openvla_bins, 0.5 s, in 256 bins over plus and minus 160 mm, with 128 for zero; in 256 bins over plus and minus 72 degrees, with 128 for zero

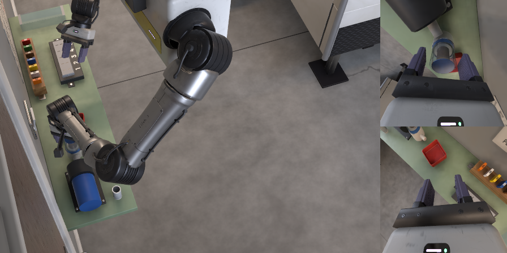R -386 -233 2032, -25 93 25, -94 -30 16, 46. L -380 43 1956, -2 52 85, -95 -28 15, 70. Base. Camera 1803, 2 -52 -85

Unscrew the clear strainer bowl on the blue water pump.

128 128 128 128 128 128 125 129 129 128 128 128 128 111 128 128 128
